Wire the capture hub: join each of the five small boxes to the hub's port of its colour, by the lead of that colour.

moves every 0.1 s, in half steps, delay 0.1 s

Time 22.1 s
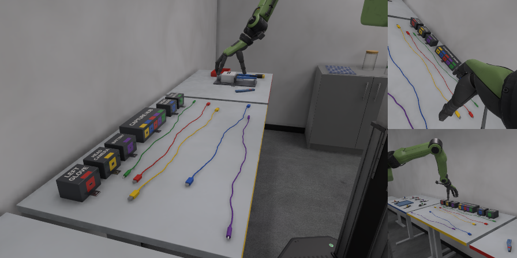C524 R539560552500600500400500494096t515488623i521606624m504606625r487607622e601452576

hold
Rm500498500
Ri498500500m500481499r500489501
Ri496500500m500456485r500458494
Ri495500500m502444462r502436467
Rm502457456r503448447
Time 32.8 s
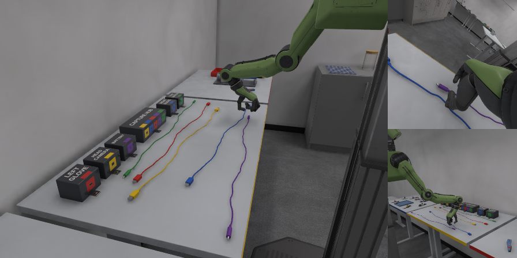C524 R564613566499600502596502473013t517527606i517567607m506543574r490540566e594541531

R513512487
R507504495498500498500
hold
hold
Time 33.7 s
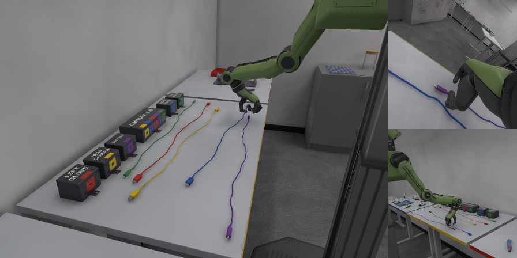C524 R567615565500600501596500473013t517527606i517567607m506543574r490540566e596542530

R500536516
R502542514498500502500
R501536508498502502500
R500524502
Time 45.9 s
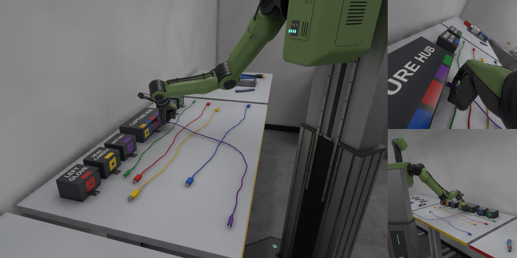C524 R465617541495600503537499593000t517538605i518557608m506545563r490543555e531557524

R490498501
R488498501498500502500
R488500501
R488500501
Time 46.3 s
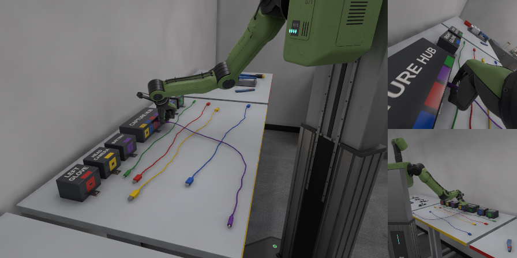C524 R464617541495600502538500593000t516538605i518557608m506545563r490543555e529557523

R490498501
hold
hold
R488498501t506525482i506474479
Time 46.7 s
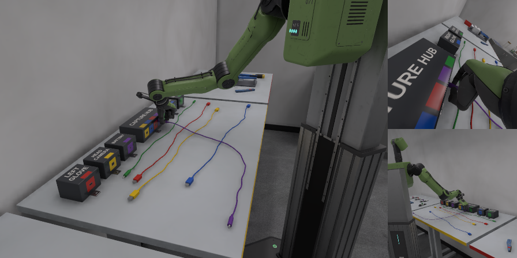C524 R463617541494600502538500593000t515538605i518557608m506545563r490543555e529557523

R484498502i507474478
R480496502
R478496502498498502500
R474496501t508525482
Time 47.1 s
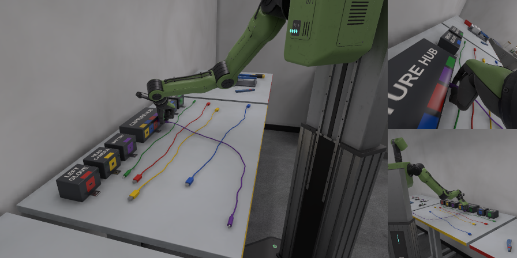C524 R463617542494600502538501592000t514539605i518557608m506545563r490543555e528557523

R474496501498498502500
hold
R476494499
hold
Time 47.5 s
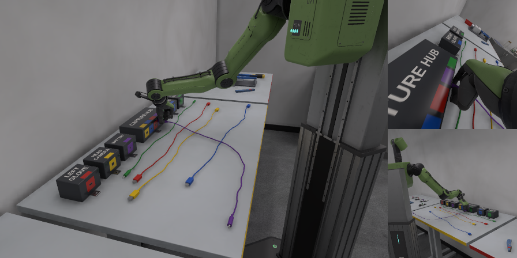C524 R461617542494600501538501592000t513539605i518558608m506545563r490543555e527556522

hold
R490498501
R496500500500498500500
R502500500502498500500
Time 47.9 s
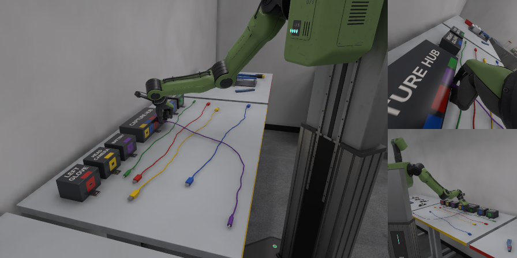C524 R461617542494600501538501592000t513539605i518558608m506545563r490543555e527556522

R504500500t506519487i505478485
R504500500t502507496i502491496
Rt499500500i500501500
R502500498t499498500i499502500
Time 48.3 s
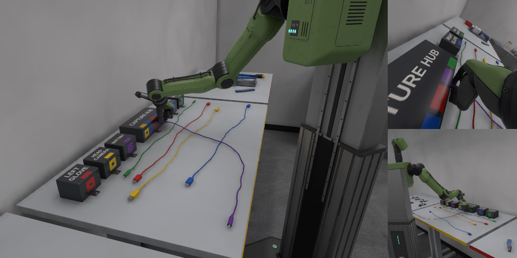C524 R462617542493600502537500593000t514538605i519558608m506545563r490543555e528556523

Rt499498500i499503500
R502502500500500498500t500496500i500503500
R502500500t502494502i500504499m500499505r500498504
Rt504493502m500500506r500499505
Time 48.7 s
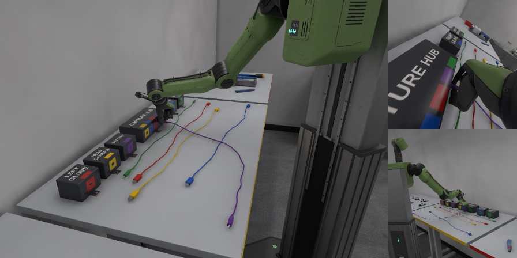C524 R462617542494600502537500593004t513534605i518562609m506544563r490543555e528557523

Rt503497501m500501507r500500507
Rm500500506r500499506
R502500498t501501499m500499505r500499505
R510500497i500499500r500498503
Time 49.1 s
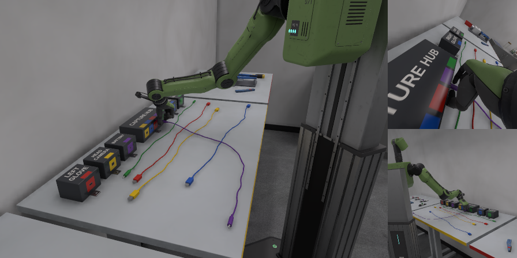C524 R462617542494600502537500593009t517530607i518564608m506544571r490541563e528556523

R517500494502500500500t501500500m500500502
R519500494
R515500496r500500501
hold
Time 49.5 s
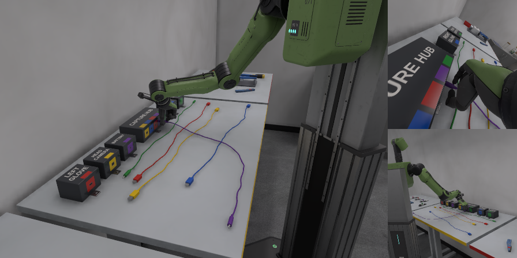C524 R465617541494600503537499593008t518530606i518563608m506544574r490540566e531557524

R502500498
hold
hold
R502500500500500500500
hold
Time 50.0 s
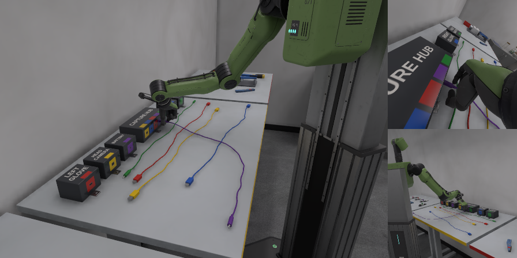C524 R466617541494600503537499593008t518530606i518563608m506544574r490540566e532558524

hold
R498498500
hold
hold
R502484500502500498500t499497500i499503500
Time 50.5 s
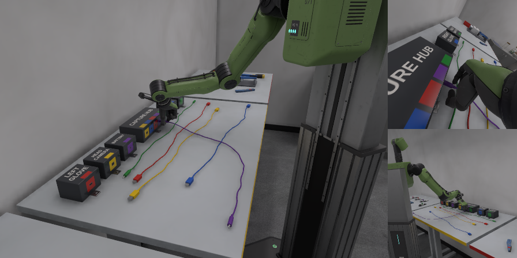C524 R466617541494600503537499593008t518530606i518563608m506544574r490540566e532558524

R504466498504498498500
R507452493504494496500t500498500
R509448487503488494500t500499500
R510460483501480492500
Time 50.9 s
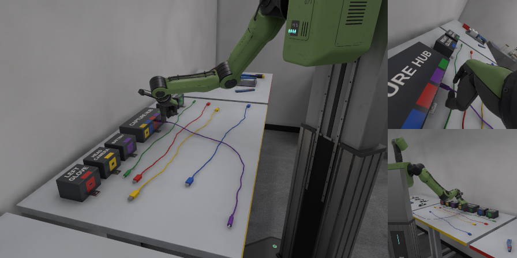C524 R466611540496600505536497593012t517528606i517566608m506544574r490540566e532557526

R510478479497472490500
R510490481495474489500
R508494485497482492500
R505498492499490494500
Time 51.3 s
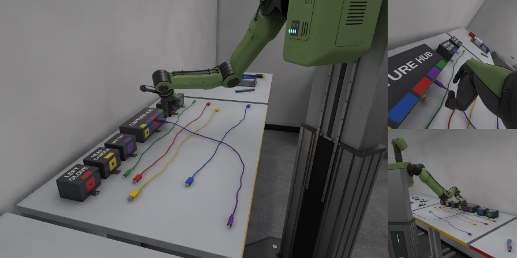C524 R469605537501600504519496598013t517527606i517566608m506544574r490540566e535557528

hold
hold
hold
hold
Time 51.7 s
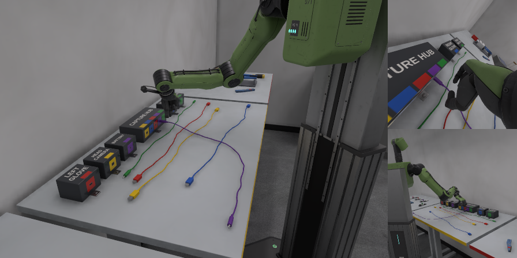C524 R469605536504600503515496599013t517527606i517566608m506544574r490540566e536557529

B500500501
B499500507
B497500519
R500500498 B495500533
R500498496 B493500547
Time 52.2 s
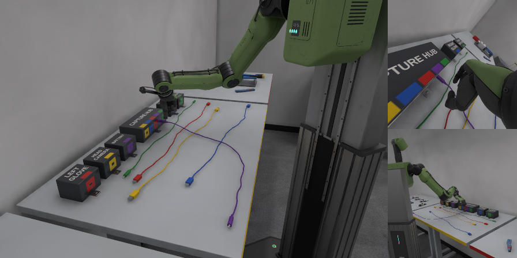C524 R467605532504600503512496599013t517527606i517566608m506544574r490540566e534557527

B492500558
R498498498 B490499567
R498500498500500500500 B489499573
B488499578
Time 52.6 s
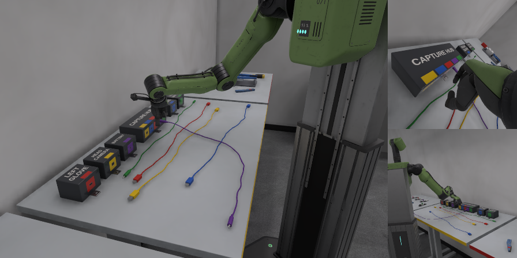C524 R459605509503600504495497600013t517527606i517566608m506544574r490540566e527557518

B488499579
B488499579
B489499575
B490499569
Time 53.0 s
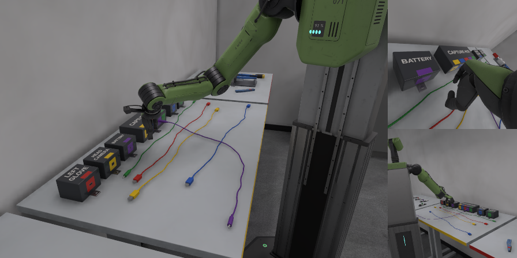C524 R455605479502600504472497596013t517527606i517566608m506544574r490540566e518557502

B491499561
B493499551
R500500502 B494500538
B496500525
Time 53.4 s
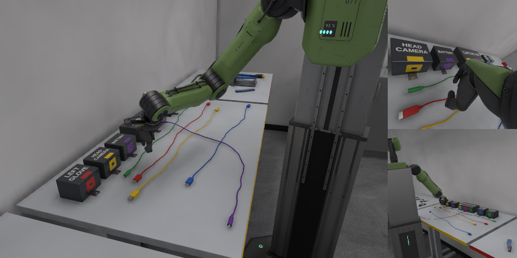C524 R456605456501600504457497590013t517527606i517566608m506544574r490540566e514557489

hold
R500500502
hold
hold
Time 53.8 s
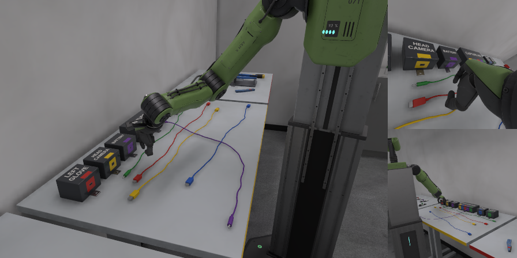C524 R456605453501600505454496589013t517527606i517566608m506544574r490540566e514557486

hold
R496502500500494500500
R492506497498486500500
R487512495498478498500
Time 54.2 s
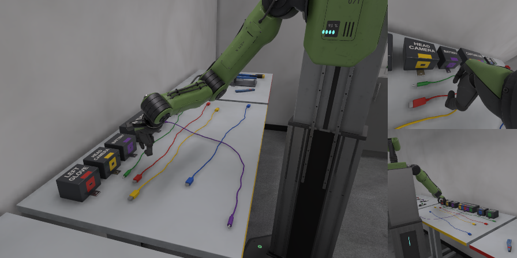C524 R456605453501600505452496587013t517527606i517566608m506544574r490540566e514557486

R485514492498472498500
R481516492498466498500
R481518490498462500500
R479518490498460500500
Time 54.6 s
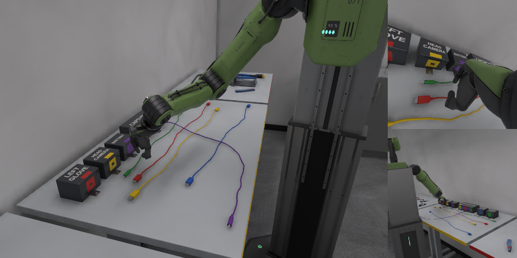C524 R452609451502600504434499575013t517527606i517566608m506544574r490540566e514557488

R481518488500460500500
R481516488500460500500
R483516486500462502500
R485514488500466502500
